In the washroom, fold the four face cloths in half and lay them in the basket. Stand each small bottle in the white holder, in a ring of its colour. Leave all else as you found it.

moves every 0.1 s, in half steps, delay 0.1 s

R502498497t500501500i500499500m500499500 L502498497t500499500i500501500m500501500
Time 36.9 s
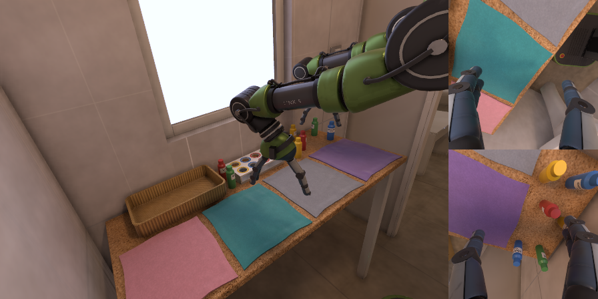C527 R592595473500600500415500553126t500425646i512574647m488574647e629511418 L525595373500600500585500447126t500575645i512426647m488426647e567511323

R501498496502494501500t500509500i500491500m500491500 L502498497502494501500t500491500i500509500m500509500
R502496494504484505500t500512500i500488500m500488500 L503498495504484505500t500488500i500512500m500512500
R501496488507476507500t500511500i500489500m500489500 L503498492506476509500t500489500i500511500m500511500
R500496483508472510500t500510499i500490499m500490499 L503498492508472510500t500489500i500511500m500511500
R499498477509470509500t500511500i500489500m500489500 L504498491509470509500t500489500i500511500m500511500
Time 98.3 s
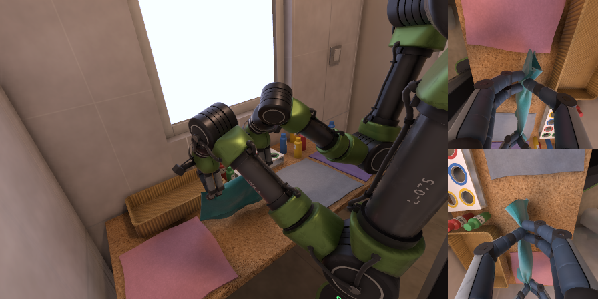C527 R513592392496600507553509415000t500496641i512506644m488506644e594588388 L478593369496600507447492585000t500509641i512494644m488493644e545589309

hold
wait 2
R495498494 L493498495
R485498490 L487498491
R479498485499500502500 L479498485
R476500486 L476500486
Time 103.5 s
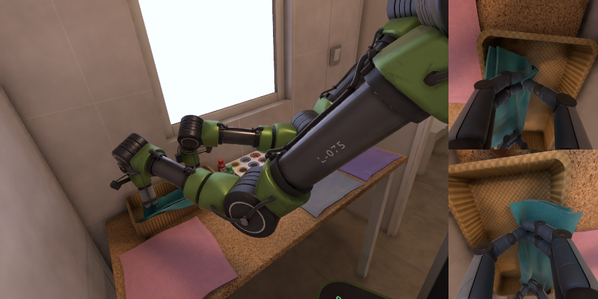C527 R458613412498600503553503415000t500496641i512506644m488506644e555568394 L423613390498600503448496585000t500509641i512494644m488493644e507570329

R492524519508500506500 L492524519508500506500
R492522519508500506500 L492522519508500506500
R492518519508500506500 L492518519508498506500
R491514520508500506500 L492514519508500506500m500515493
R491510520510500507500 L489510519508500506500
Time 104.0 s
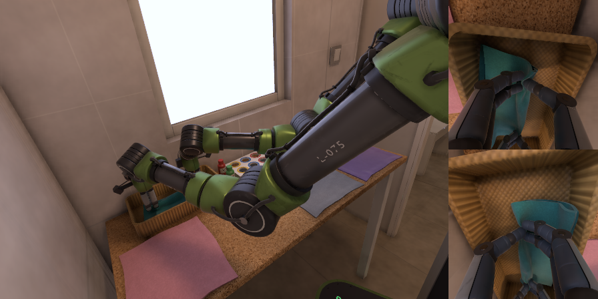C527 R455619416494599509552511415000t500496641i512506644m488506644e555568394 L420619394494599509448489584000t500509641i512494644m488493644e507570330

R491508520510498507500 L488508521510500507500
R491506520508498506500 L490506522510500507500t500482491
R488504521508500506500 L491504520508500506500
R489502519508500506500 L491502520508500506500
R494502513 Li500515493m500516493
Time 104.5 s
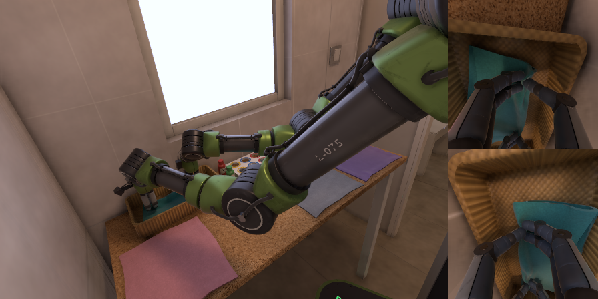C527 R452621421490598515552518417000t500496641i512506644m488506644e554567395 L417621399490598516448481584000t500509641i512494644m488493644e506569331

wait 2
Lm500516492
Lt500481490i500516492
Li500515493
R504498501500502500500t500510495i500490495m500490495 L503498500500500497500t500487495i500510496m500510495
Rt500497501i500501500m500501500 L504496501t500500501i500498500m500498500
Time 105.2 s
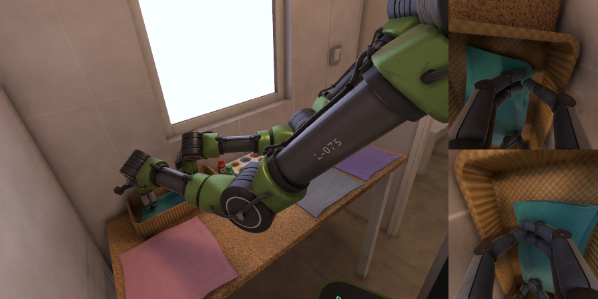C527 R451621422488598518552521417000t500496641i512506644m488506644e554567395 L416622401488598518449479583000t500509642i512494644m488493645e506568331

R506498499t500485504i500512502m500512502 L504496498t500510504i500489502m500489502
R505498496t500486505i500510502m500510502
R506498495t500482504i500515502m500515502 L506496495t500516503i500485502m500486502
R505496496t500493502i500506501m500506501 Lt500506501i500494501m500494501
R505494496498500499500t500492500i500508500m500508500 L505494496t500508500i500492500m500492500
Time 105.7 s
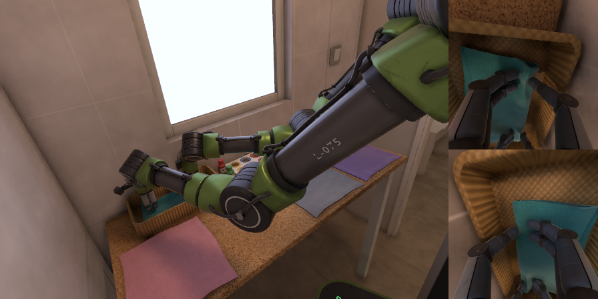C527 R452621422489598518551521417018t500482645i512517646m488517646e554567395 L416621400490598518448480583019t500519645i512483646m488483646e506568331

R504492498i500505500m500505500 L504492498
R504488498 L504488498i500496500
R504486498500500500500 L505486496t500501500
R505480496 L505480496
R506474495 L506474495
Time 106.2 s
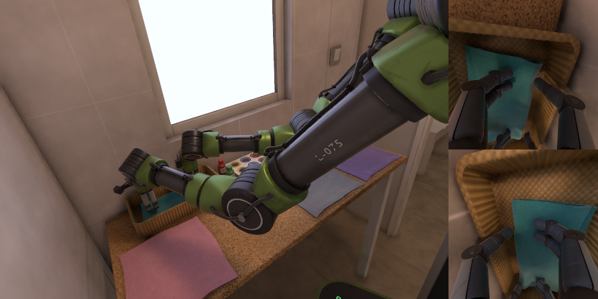C527 R452620421489598517551520417034t500474645i512525647m488525647e554567395 L417620400490598518448480583034t500526646i512475646m488475646e506569330

R506466495 L506466495
R507462493 L507462493
R509458491 L507456490
R511456488 L509454487
R513456485 L513454482
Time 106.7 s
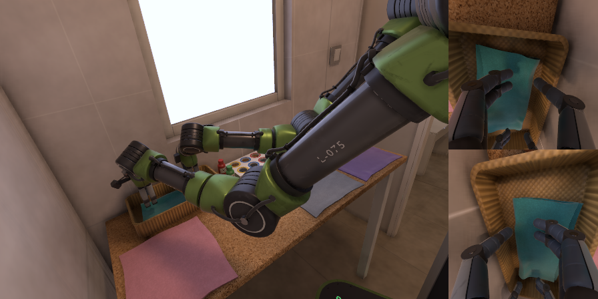C527 R453613420489598517551520417034t500474645i512525647m488525647e555568394 L418613398489598518448479583034t500526646i512475647m488475646e507570329

R515458481 L515460481
R513472485 L512472486
L507484493
R504496498
hold
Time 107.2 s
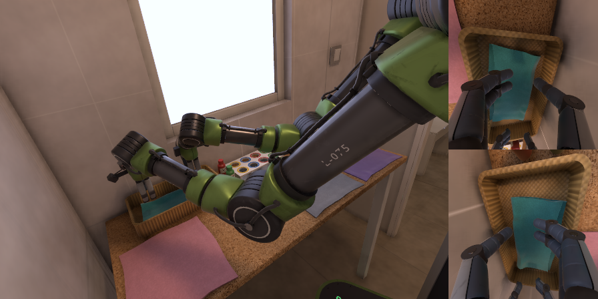C527 R455606417489598517551520417034t500474645i512525647m488525647e556569393 L420606395489598518448479583034t500526646i512475647m488475646e509572328

hold
hold
hold
R502496501
hold
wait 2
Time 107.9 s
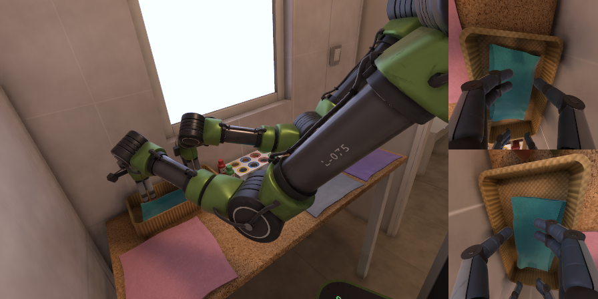C527 R455606417489598517551520417034t500474645i512525647m488525647e556569393 L420606395490598518448480583034t500526646i512475647m488475646e509571328

R509494487 L506492487
R514490473498500499500 L508488471498500499500
R519488459 L511486456497500498500
R518488454497500498500 L511486449496500499500
R519488448497500498500 L512488445496500499500
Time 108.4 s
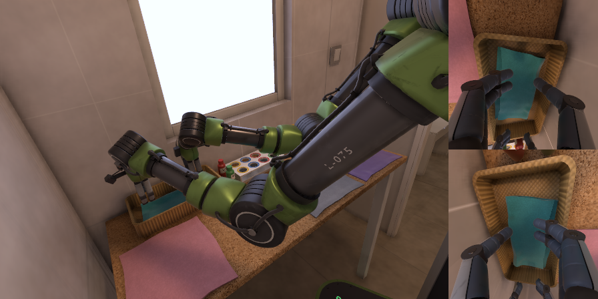C527 R457604412490598517552519417034t500474645i512525647m488525647e557569391 L421604390490598517448481583034t500526646i512475647m488475646e509573326

R519490445495500497500 L512488440494500498500
R521490442495500497500 L512490438495500497500
R521492439495500497500 L513490433495500497500
R520494436495500497500 L512494430495500497500
R520496433494500498500 L512496428494500498500
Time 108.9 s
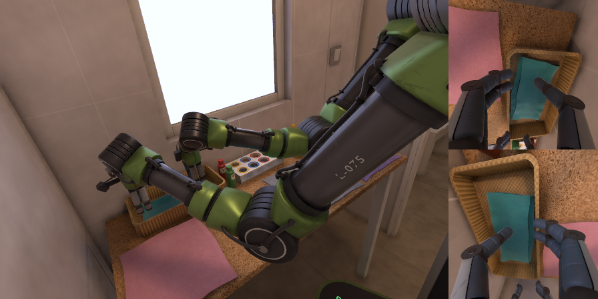C527 R461603400492599513552516416034t500474645i512525647m488525647e558570387 L423603376492599513448484584034t500526646i512475647m488475646e512576321

R518498432492500497500 L510498426492500497500
R516502431493500495500 L508500425493500495500
R515502430493500495500 L507502424493500495500
R515504430493500495500 L507504424493500495500
R515506430 L507506424493500495500
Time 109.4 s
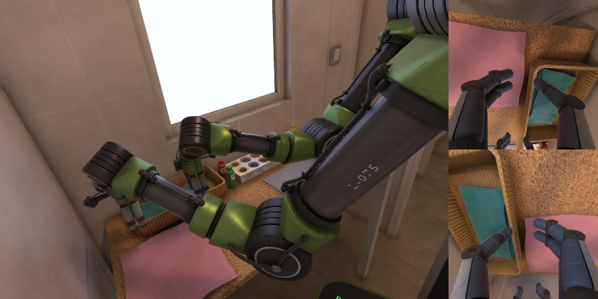C527 R464603384494599509552511415034t500474645i512525647m488525647e559570382 L425603360494599509448489584034t500526646i512475647m488475646e514578315

R516506431495500497500 L507506427495500497500
R515508433495500497500 L509508431495500497500
R516508435492500497500 L514510434492500497500
R515512440492500497500 L515512437492500497500
R516514443492500497500 L516514443492500497500
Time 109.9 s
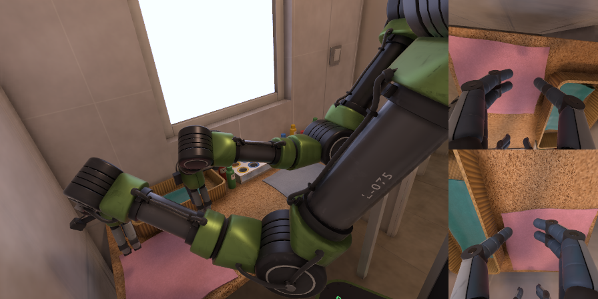C527 R467605369497600505553506415034t500474645i512525647m488525647e559569376 L426605344497600505447494585034t500526646i512475647m488475646e516580309

R518518447495500497500 L515518447495500497500
R517522448495500497500 L517522451495500497500
R516524455 L516522455
R513522460496500499500 L515520461497500498500
R510514475 L512514476497500498500
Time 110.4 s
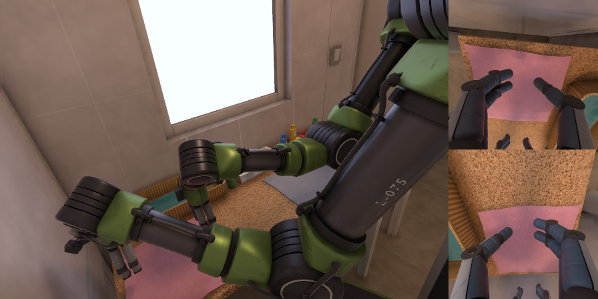C527 R470610358499600501553502415034t500474645i512525647m488525647e560569372 L429610333499600501447498585034t500526646i512475647m488475646e520582305

R505506489498500499500 L507506490
L504500498
hold
hold
R504508501 L500508500
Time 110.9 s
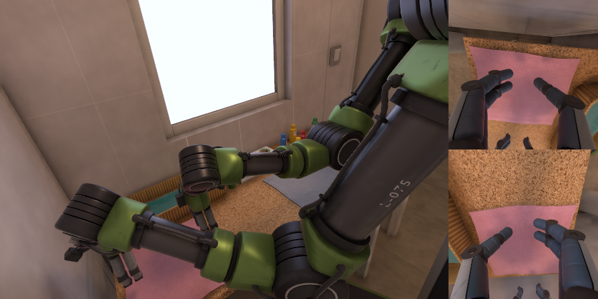C527 R471611355500600500553500415034t500474645i512525647m488525647e560569371 L430611330500600500447500585034t500526646i512475647m488475646e521583304

R503520502497500500500 L500520500
R503534502 L500532500
R502538504 L499538502
R500540503498500499500 L499542502497500500500
R502542504 L497542500
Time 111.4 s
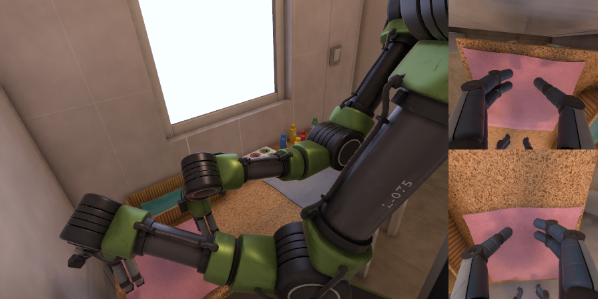C527 R471617356500600499553499415034t500474645i512525647m488525647e561569372 L430617330500600500447500585034t500526646i512475647m488475646e522583304

R500538503498500499500 L500538500
R502532504 L500532500
R502520504 L502520501
hold
hold
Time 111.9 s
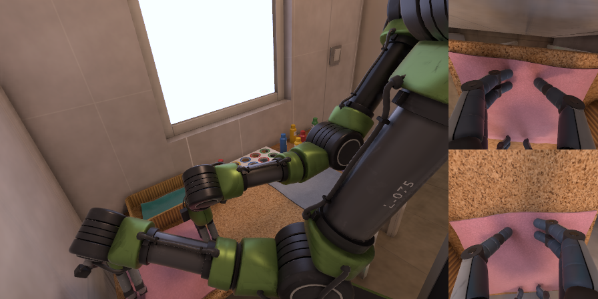C527 R471624356501600499553498415034t500474645i512525647m488525647e561569372 L429624330500600499447501585034t500526646i512475647m488475646e523584304

hold
R503498500
R503500500 L503500500
R503504500 L503502500
R503506500 L503506500
R503506500 L502506501
R502506501 L502506501
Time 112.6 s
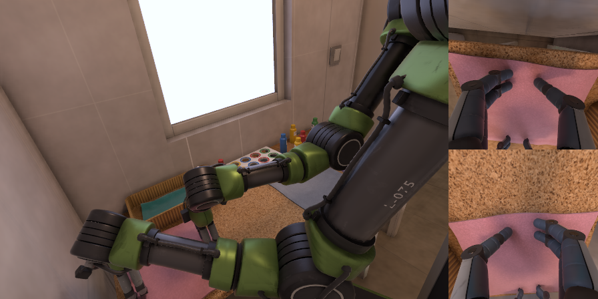C527 R471625356501600499553498415034t500474645i512525647m488525647e561570372 L429625330500600499447501585034t500526646i512475647m488475646e523584304

R502506501 L502506501
L503506500
hold
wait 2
Lt500501500
hold
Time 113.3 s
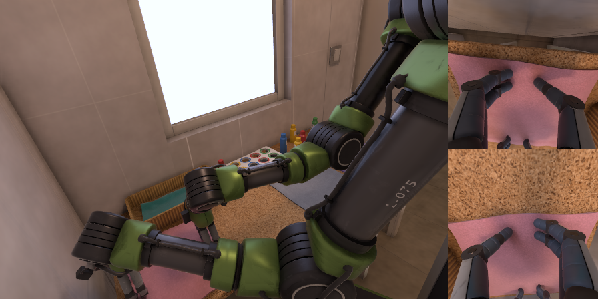C527 R471626356501600499553498415034t500474645i512525646m488525646e560569372 L429626330500600499447501585034t500526645i512475646m488475646e523584304

hold
Rt500502500i500498500m500498500 L502506501t500498500i500502500m500502500
Rt500508498i500494499m500494499 Lt500492498i500506499m500506499
R503504500t500514496i500489497m500489497 Lt500487496i500510498m500510498
Rt500514495i500489497m500488497 L503504500t500486495i500511497m500511497
Rt500514495i500488496m500487496 Lt500485495i500514496m500514496
Rt500507498i500493498m500492498 Lt500492497i500511497m500510497
R502502504t500501501i500497500m500496500 L500502503t500498501i500505500m500504500
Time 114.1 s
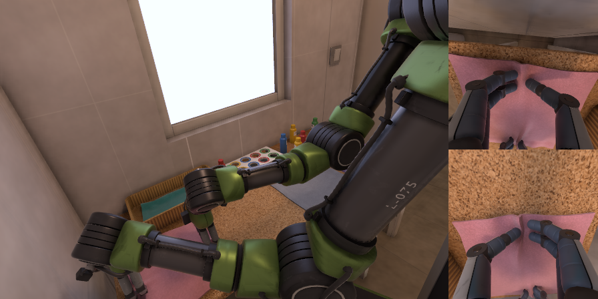C527 R471626356501600498553498415007t500490640i512513643m488515644e560569372 L429626330500600499447501585008t500510640i512485644m488485644e523584304

R503504502t500496503i500501502m500500501 L503502502t500503503i500501501
Rt500495503i500502502m500501502 Lt500505504i500499502m500498502
Rt500495503i500502502m500501502 L502504501
Rt500496502i500503502m500502502 Lt500504502m500498502
Rt500496502 L502506501i500498501
Lt500504502m500497502
Rt500495502i500505502m500504502 Lt500506502i500496501m500496501
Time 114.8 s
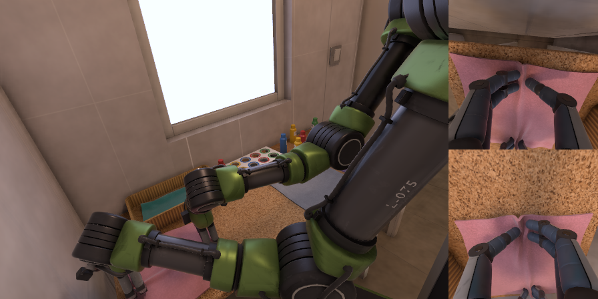C527 R471626356501600498553498415010t500486644i512513645m488514645e560569372 L429626330500600499447501585008t500512643i512487645m488487645e523584304

R503506502t500494502i500506502m500505502 Lt500508503i500494502m500494502
Rt500493502i500507502m500506502 Lt500509502
Rt500492502i500508502 Lt500510502i500493502m500493502
Rt500492502i500508502m500506502 L504504501t500511502i500492502m500492502
Rt500491502i500509502m500506502 Lt500510502i500491502m500491502
Rt500491502m500506502 L503506500t500509503i500491503m500491503
R504504501t500493503i500507502m500504502 Lt500501501i500499501m500498501
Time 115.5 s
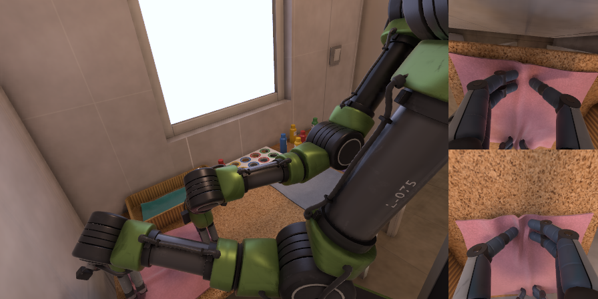C527 R471626356501600498553498415017t500483644i512516646m488517646e560569372 L429626330500600499447501585018t500519644i512483645m488483645e523584304

Rt500495502i500504501m500503501 Lt500495499i500504500m500504500
R503506502t500502500i500498500m500498500 Lt500490497i500508498m500508498
Rt500507498i500494499m500494499 L504506498t500489496i500509497m500509497
R503506502t500511496i500490497m500491497 Lt500486495i500511496m500512496
Rt500515494i500488496m500488496 Lt500492497i500509497
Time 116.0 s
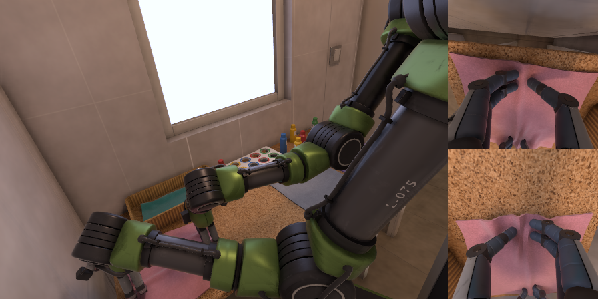C527 R471626356501600499553498415019t500481645i512518646m488518647e560569372 L429626330500600499447501585009t500512643i512486645m488486645e523584304

Rt500517492i500485495m500484494 Lt500492497i500509498m500509498
Rt500512495 Lt500494498i500508498m500506498
Rt500507497i500492498m500490497 L500504503t500496499i500507499m500505499
R503504502t500505499i500495499m500493498 Lt500497499i500505499m500504499
Rt500503499i500496499m500495499 Lt500499500i500504499m500503500
Rt500502500i500497499m500496499 Lt500501501i500502500m500501500
R502506504t500500501i500499500m500498500 Lt500502502i500501501m500500501
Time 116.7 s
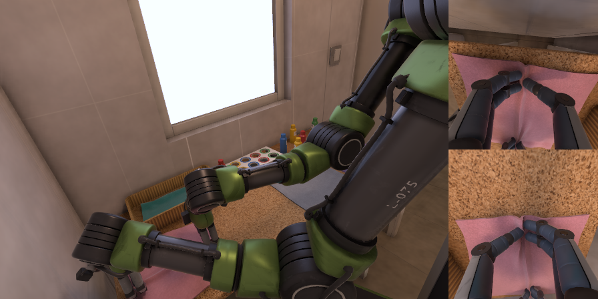C527 R471626356501600498553498415001t500492642i512509644m488510645e561569372 L429626330500600499447501585001t500508642i512489645m488491644e523584304

Rt500498502i500501501m500499501 Lt500503502i500500501m500499501
Rt500505499i500495499m500494499 L502504501t500497499i500505499m500504499
Rt500514493i500488495m500486494 Lt500487494i500513495m500512496
R503506502t500520489i500482492m500481491 Lt500480489i500519492m500518492
Rm500481491 Lt500481489
R503504502500500500500t500519489 Lt500482489i500518492m500518492
hold
R502506504
Ri500483492
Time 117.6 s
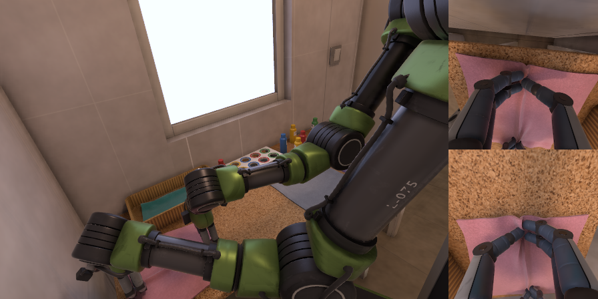C527 R471626356501600498553498415000t500493642i512508644m488509645e561569372 L429626330500600499447501585000t500505641i512493644m488493645e523584304

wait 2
R502498504 L502498504
R502490504 L502490504
R502482504 L502482504
R502474501502500501500 L503474502t500482490i500516492
R503468500 L504468501503498500500m500517491
R504466498503500502500m500483492 L504464501
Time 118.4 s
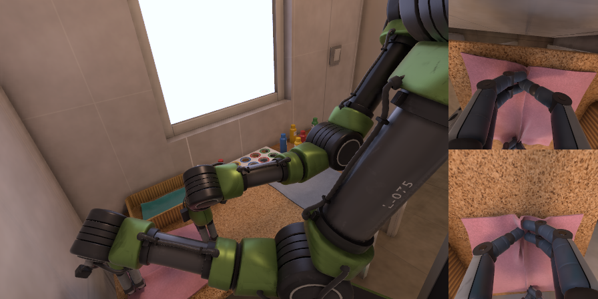C527 R470624357501600498553498415000t500493642i512508644m488508645e561570373 L429624331500600499447501585000t500502639i512497643m488496644e523584304

R504464501 L504464501m500515492
R502464501503500500500 L503464502
R500464503 L503464502
R502462504 L502462504
R505460503 L503460502
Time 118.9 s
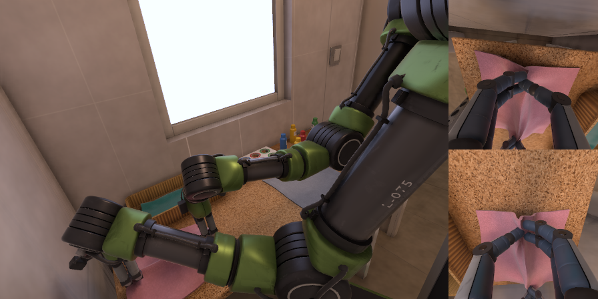C527 R471617356501600500553500415000t500493642i512508644m488508645e560569372 L429617331500600500447500585000t500501639i512498643m488496644e522583304

R505458503 L505458503
R505460503 L505456503
R504460505 L504458505
R505462506 L505460506
R507462507 L504462508
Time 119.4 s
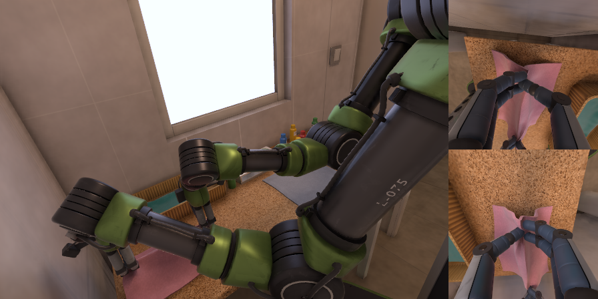C527 R471608357500600500553500415000t500493642i512508644m488508645e560569372 L430608331500600500447500585000t500501639i512498643m488496644e519582305

R506464509 L506464509
R508466510 L508464510
R508468513 L508468513
R511468515 L509468516
R512470518 L510470517
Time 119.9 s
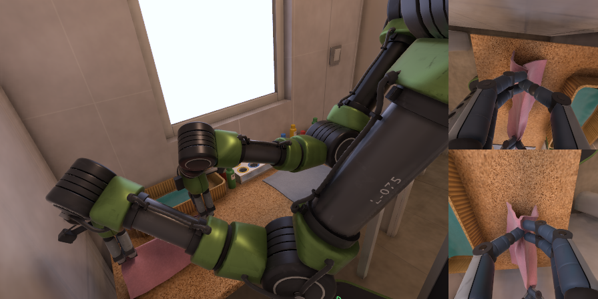C527 R472601359500600500553500415000t500493642i512508644m488508645e559568372 L430601333500600500447500585000t500501639i512498643m488496644e517581306

R511472520 L513472519
R512476521 L512474521
R512478521 L512476521
R511480520 L511480520
R509482518 L510482517
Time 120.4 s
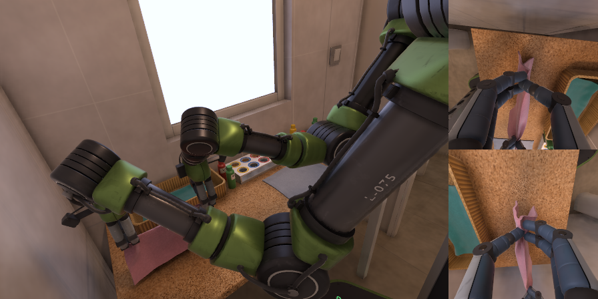C527 R474595363501600500553500415000t500493642i512508644m488508645e560569374 L433595338500600500447500585000t500501639i512498643m488496644e516580308

R506486512 L506486512
R505492506
L503496502
hold
hold
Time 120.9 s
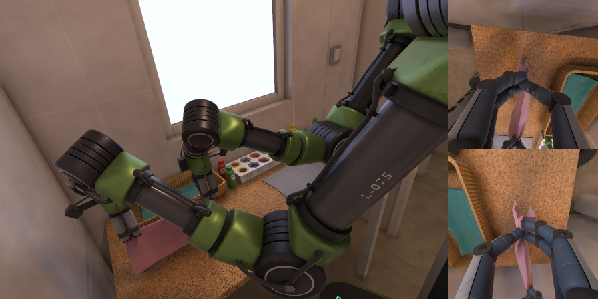C527 R475593365501600500553500415000t500493642i512508644m488508645e560570375 L433593340500600500447500585000t500501639i512498643m488496644e516580309

hold
hold
hold
hold
hold
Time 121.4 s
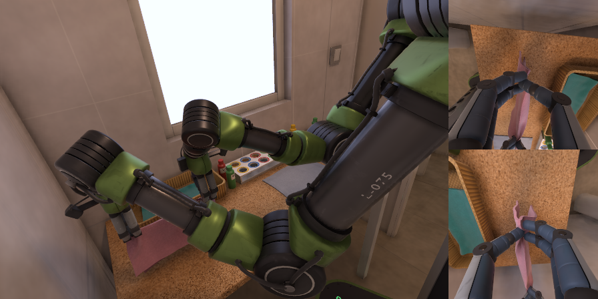C527 R475593365501600500553500415000t500493642i512508644m488508645e560570375 L433593340501600500447500585000t500501639i512498643m488496644e516580309

hold
hold
hold
hold
hold
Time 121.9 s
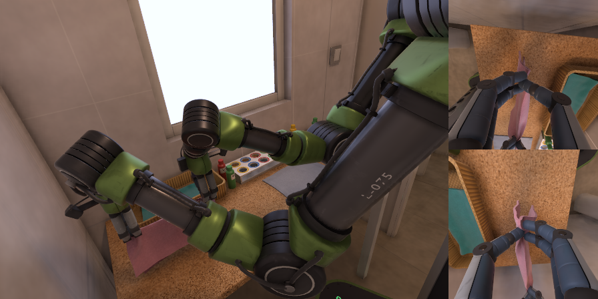C527 R475593365501600500553500415000t500493642i512508644m488508645e560570375 L433593340501600500447500585000t500501639i512498643m488496644e516580309

hold
hold
hold
hold
hold
